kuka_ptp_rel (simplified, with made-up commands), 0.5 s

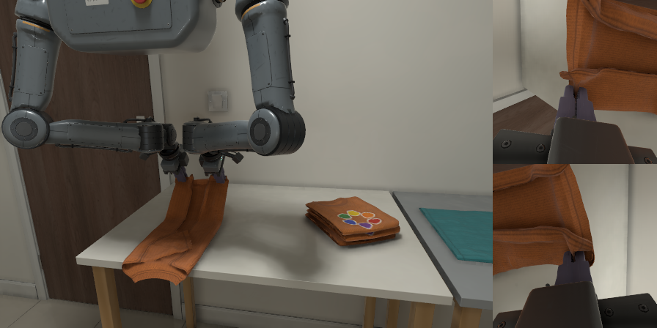R joints -18 14 -54 109 57 -47 -92, 306 -72 129, 58 0 -82, 82 0 58, 4. L joints -16 15 -58 108 59 -49 -91, 305 67 129, 57 0 -82, -82 0 -57, 6. Torso joints 617. Base. Camera -704 -383 467, 94 20 -26, 21 -98 -2

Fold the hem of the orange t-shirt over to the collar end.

R: PTP_REL {A1 -4.96, A2 2.01, A3 -4.75, A4 5.55, A5 7.14, A6 8.35, A7 -4.36}
R: GRIP(0.0)
L: PTP_REL {A1 -4.79, A2 2.16, A3 -4.84, A4 5.60, A5 7.56, A6 8.74, A7 -4.41}
L: GRIP(4.5)
